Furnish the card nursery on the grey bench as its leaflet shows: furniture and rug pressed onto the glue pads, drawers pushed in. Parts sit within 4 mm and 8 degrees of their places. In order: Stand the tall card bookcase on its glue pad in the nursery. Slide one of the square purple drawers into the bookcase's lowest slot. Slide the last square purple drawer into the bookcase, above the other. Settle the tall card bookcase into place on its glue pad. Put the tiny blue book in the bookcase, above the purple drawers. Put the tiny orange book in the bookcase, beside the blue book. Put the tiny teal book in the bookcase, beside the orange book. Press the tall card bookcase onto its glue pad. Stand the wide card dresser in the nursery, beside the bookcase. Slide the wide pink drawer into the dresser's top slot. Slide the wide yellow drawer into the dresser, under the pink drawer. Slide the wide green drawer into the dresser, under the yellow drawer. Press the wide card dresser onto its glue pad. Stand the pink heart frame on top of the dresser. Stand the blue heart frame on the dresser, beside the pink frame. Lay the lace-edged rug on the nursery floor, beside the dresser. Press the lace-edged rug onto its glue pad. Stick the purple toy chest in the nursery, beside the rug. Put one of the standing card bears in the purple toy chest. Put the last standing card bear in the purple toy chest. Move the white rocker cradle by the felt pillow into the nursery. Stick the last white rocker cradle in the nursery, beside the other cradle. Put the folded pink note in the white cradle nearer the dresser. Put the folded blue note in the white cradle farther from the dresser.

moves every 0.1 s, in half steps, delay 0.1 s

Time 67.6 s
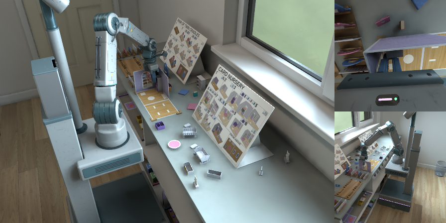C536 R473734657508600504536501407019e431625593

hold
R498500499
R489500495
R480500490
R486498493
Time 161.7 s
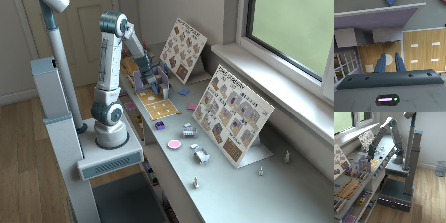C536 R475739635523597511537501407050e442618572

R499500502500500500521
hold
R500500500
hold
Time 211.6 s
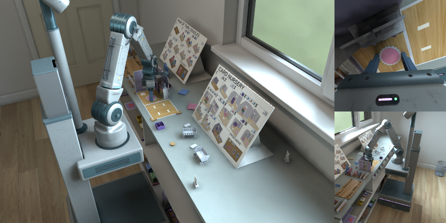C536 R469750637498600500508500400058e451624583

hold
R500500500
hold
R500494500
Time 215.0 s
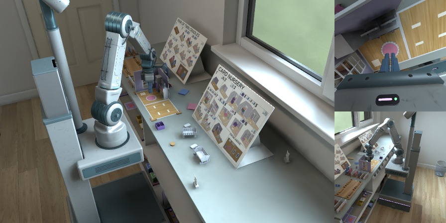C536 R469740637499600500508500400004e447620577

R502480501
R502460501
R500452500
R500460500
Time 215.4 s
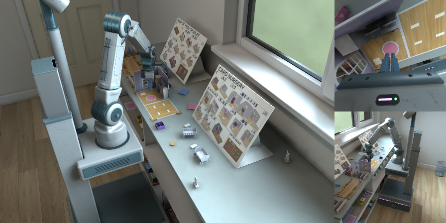C536 R469735637499600500508500400004e444618574

R500476500
hold
hold
hold
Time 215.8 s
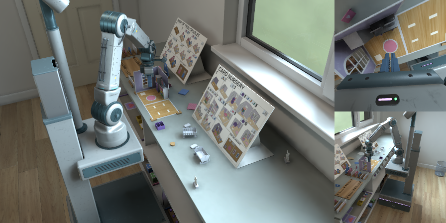C536 R469730637499600500508500400004e443618572

B500500502
B498500506
B496500514
B493500522
B491500530
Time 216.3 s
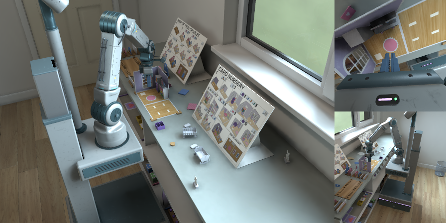C536 R465730638499600500510500401004e441618573

B490500536
B488499543
R498500499 B486499549
B484499554
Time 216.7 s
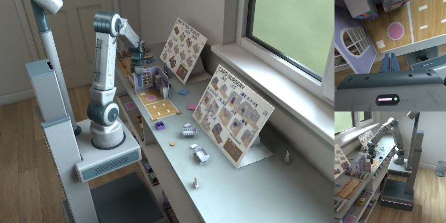C536 R447730642499600500523500403004e432618574

B482499559
R499500502 B480499564
B479499570
B478498574
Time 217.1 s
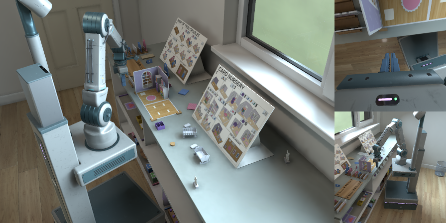C536 R424730643499600500538500408004e418618573

B477498578
B476498580
B476498582
B475498585
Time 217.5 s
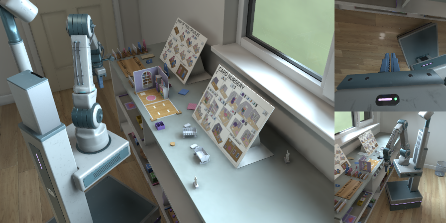C536 R387730637500600499561500421004e401618569

B475497586
B474497586
B474497584
B475498582
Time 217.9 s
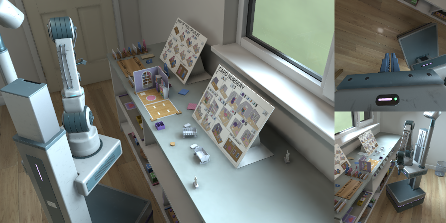C536 R353730622500600499580500439004e385618560

B475498581
B476498580
B476498578
B477498575
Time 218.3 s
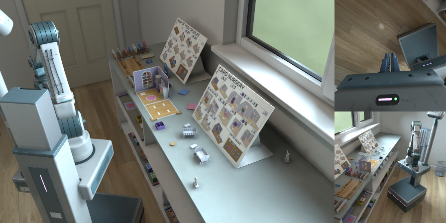C536 R329730603500600499591500458004e372618547

B478498571
B480498567
B482498561
B483498556
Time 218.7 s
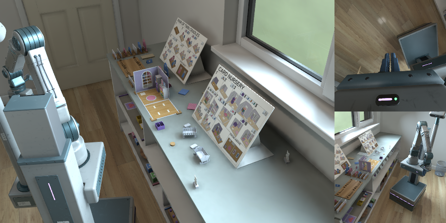C536 R307730577500600499598500480004e363618535

R502498501 B484498550
B486498545
B488499538
B490499532
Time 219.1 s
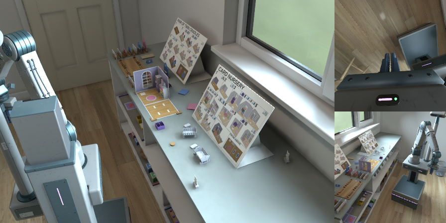C536 R299730561500600499600500493004e359618525

B493499526
B495499521
R501502503 B497499514
B498499506
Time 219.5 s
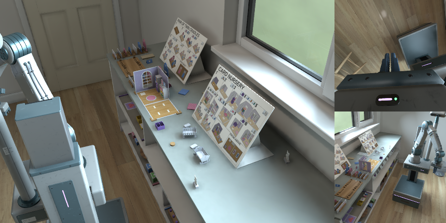C536 R295730551500600499600500500004e358618521

B495499496
B488499483
R501498498 B478499467
R502498501 B469500450
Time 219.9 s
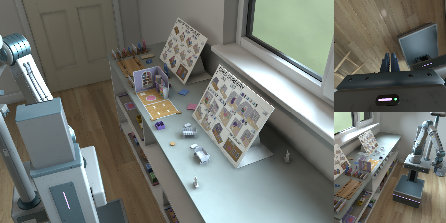C536 R297730550500600499600500498004e360618517

R502498501502502501500 B462502436
B456503425
R502500501500500500500 B451504420
B447504417
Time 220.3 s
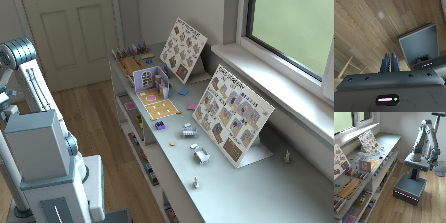C536 R316730547500600500598500478004e371618503

B446505416
B447505418
B450505423
B454504431
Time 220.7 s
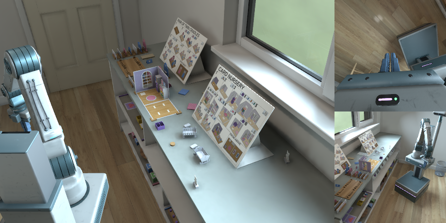C536 R335730541500600500591500459004e380618484

B459504441
B467503452
R498500499 B476503465
B485502481
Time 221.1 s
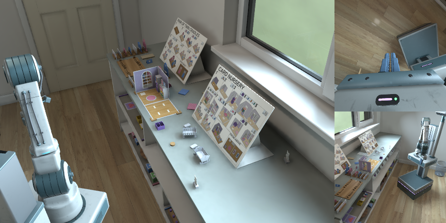C536 R349730533500600500583500444004e384618471

B494502494
R498500499 B503502496
B510502486
B516501472
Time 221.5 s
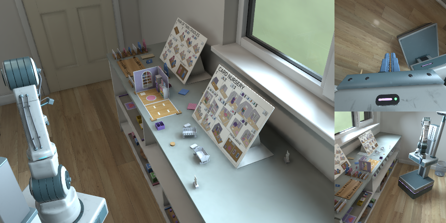C536 R351730533500600500581500441004e385618471

R504500502 B522501458
B527500448
B532500438
R502500501 B536499429
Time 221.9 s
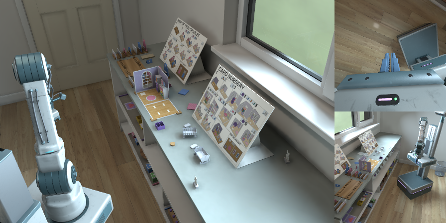C536 R369730547500600500573500432004e394618482

B540498423
B544497417
B546497414
R502500501 B547496412
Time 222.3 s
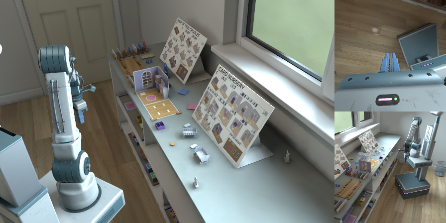C536 R398730563500600500559500419004e413618496

B547496411
B547495413
B546495417
B544496422
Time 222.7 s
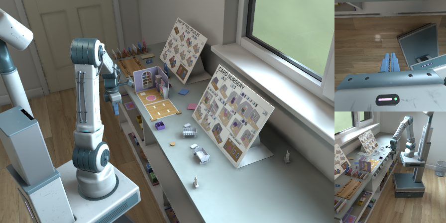C536 R440730575500600500537500407004e438618507

B541496429
B538496435
B533497443
R498500499 B528497455
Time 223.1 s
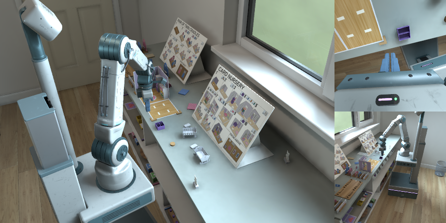C536 R480730577500600500515500401004e459618510

B522498465
B517498475
B511498485
R497500501
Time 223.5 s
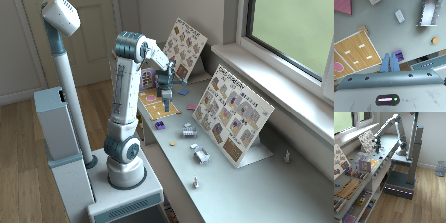C536 R495730576500600500507500400004e469618511

hold
R497498501
hold
hold
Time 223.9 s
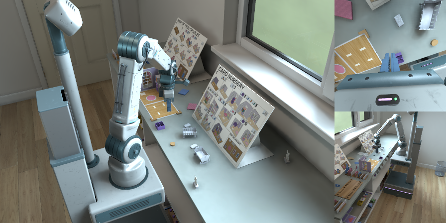C536 R495730576500600500506500400004e469618511

hold
R496504496501514503500 B500500500
R489506490500530504500
R486508488499536506500
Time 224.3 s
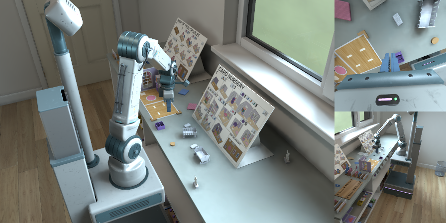C536 R494731575497600500492500400004e468618511

R487508489501538507540
R487508489503538508540
R487508489503538508528
R487508489501538507500
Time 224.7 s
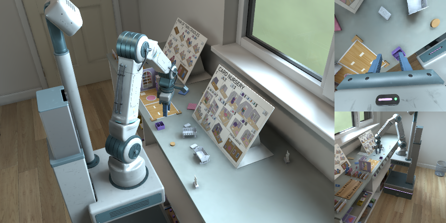C536 R491733573492600503468500405050e468617510

R487508489502536505500
R487508491504536506500
R486508488504538506500
R487508489504538506500
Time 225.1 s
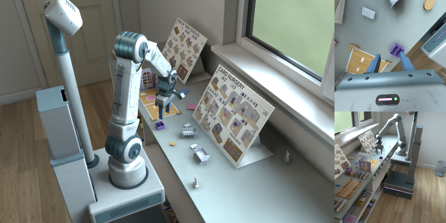C536 R488735570489599507443500418052e467616508

R487508489504536504500
R489508490504538504500
R488508492506538505500
R488508492506538505500
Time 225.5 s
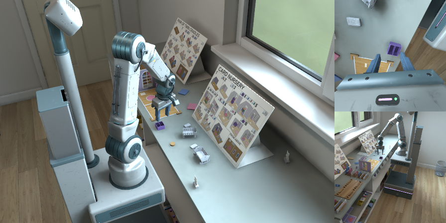C536 R486736569488598514422500438052e465616505

R489508490505536503500
R489506490505534503500
R491506491505530503500
R496504496504518502500
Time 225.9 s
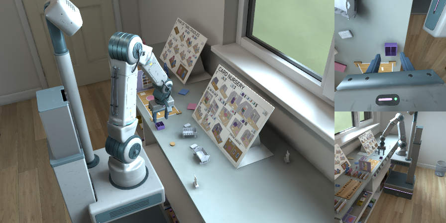C536 R483738566491597522408500461052e462615502

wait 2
R500500500500500500500
R500502500
R497514505500502500500
R497526510
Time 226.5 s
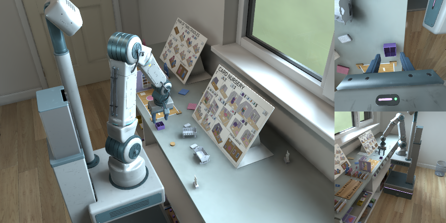C536 R483739567491597522407500462052e463615503

R498532508500502500500
R499532502
R498526499
R500520500
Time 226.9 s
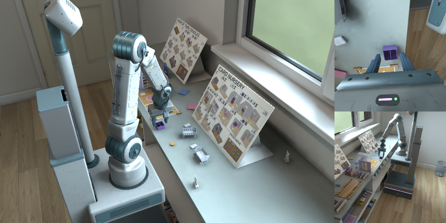C536 R483746568491597522407500464052e467617509

hold
hold
R500500500
R500500500500500500482
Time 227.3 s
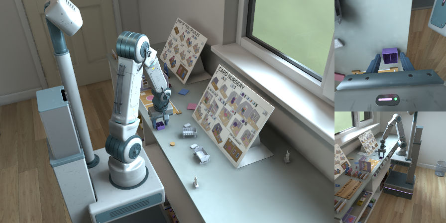C536 R483747568491597522407500464052e468617510

hold
hold
hold
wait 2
R499480502
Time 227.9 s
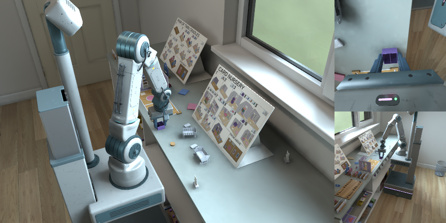C536 R483747568491597522407500464038e468617510

R496462512
R486468542
R478484576
R472496593
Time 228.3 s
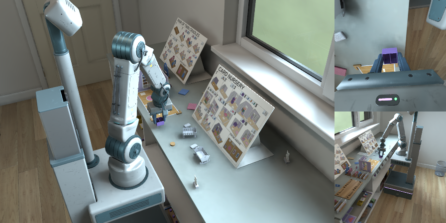C536 R480741577491597522407500464038e465617511

R468498596
R469500599
R470500597
R473500587
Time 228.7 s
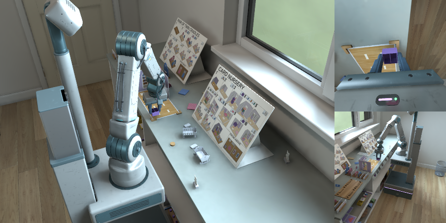C536 R474741595491597522407499464038e465622524

R476500575
R479500565502498501500
R480500564
R477500573
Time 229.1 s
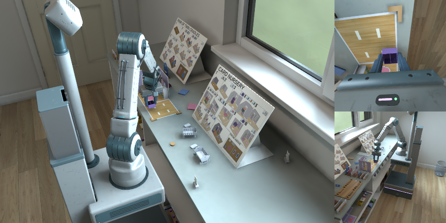C536 R469741611490597522407499463038e464627534

R472500589
R468500596
R468502596
R470504592
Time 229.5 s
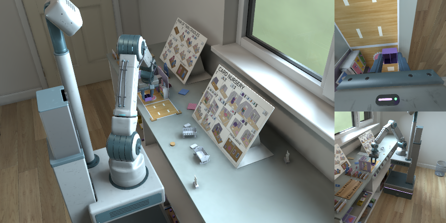C536 R462741630490597522407499463038e460636547

R473504587
R480504568
R486502547
R493500523
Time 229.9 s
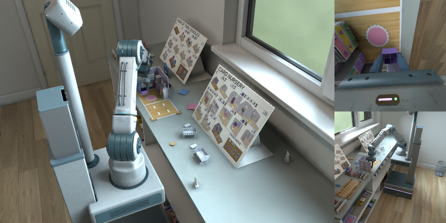C536 R457742648490597522407499463038e457645557

hold
hold
hold
R499510502
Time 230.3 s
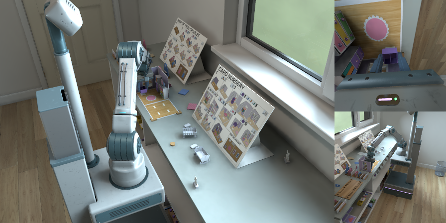C536 R456742649490597523407499463038e457645557

R496520504
R496520504501498498500
R499516502
R501512498
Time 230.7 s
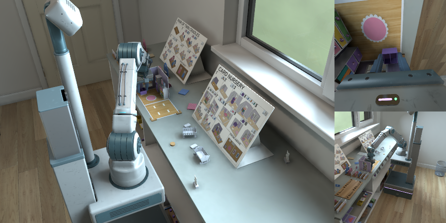C536 R456746650491597523407500462038e457647559

R501510498
R500506500
hold
hold
R500504500500500500510
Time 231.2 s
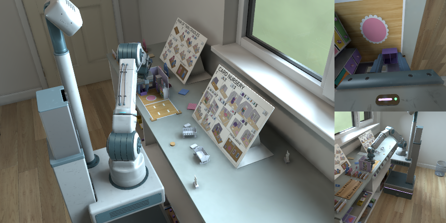C536 R456747650491597523407500462038e457648559

hold
hold
hold
R500490500
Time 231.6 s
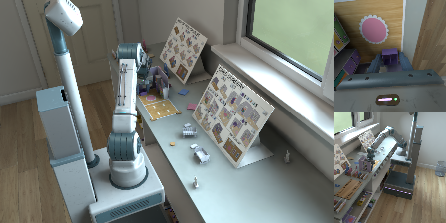C536 R456748650491597523407500462048e457648559

R500476500e506490492
R500464500
R503460499
R500470500
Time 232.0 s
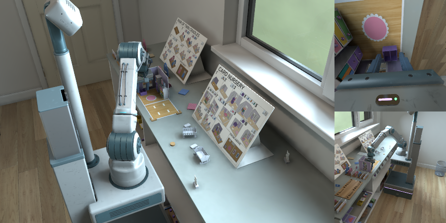C536 R456742650491597523407500462048e458645557

R498486499
hold
R500500500
hold
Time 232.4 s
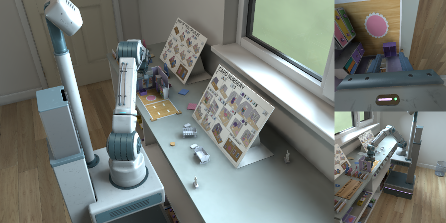C536 R456739650491597523407500462048e457644557

R506498487
R517496466
R531494442502502501500
R544492419
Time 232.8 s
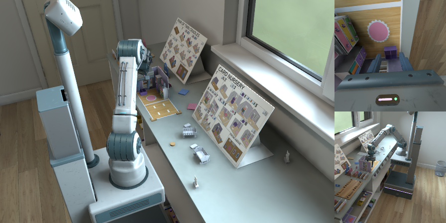C536 R461739641491597524407500463048e459640552

R550490404502502501500
R550488400502502501500
R548490399502502501476
R547492396
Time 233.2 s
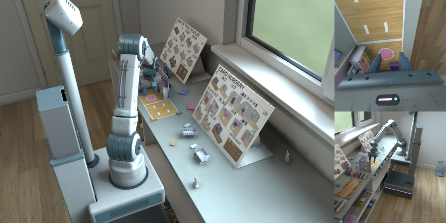C536 R470737622491596526407501464048e464628536

R545490395501500503500
R544490397501502503500
R542492396502502501500
R541492395
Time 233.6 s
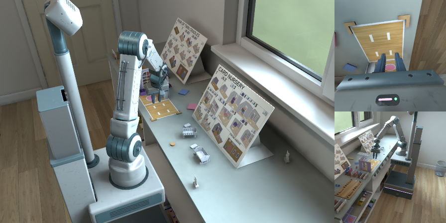C536 R480735599490596527406500465024e467620520

R541490395500502500500
R542490396502502501500
R542492396
R542492396501500503500
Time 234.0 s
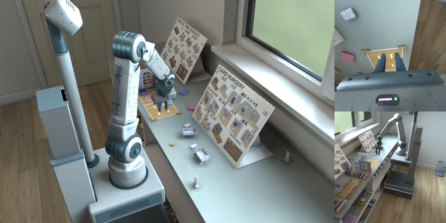C536 R489733576490595529406501466024e464615504

R540492397501502503500
R542492398
R542492398500502500500
R542492396502502501500
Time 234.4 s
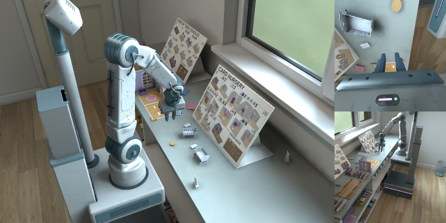C536 R498731554489595530406500467024e459613493

R541490395
R542490398502500501500
R542492398
R542494396500502500500
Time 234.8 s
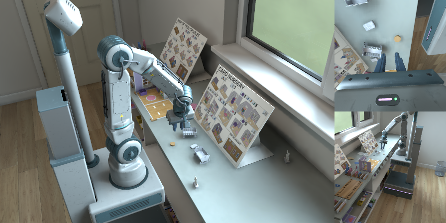C536 R508729528489594533405500468024e456613487

R539494394502502501500
R537494393
R535496392499502502500
R532500391499502502500
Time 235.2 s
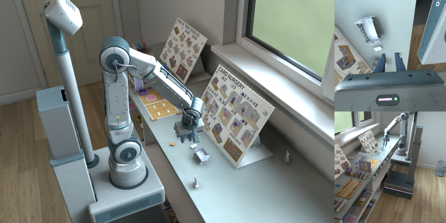C536 R515728508489593534405500469024e457613485

R525502390502502501500
R520504387
R516504390
R513506393499502502500
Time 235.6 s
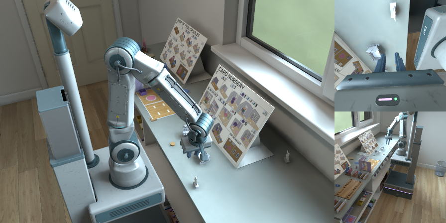C536 R519728484489593536405501470024e465613484

R511506405
R509506428500500500500
R504504455500500500500
hold
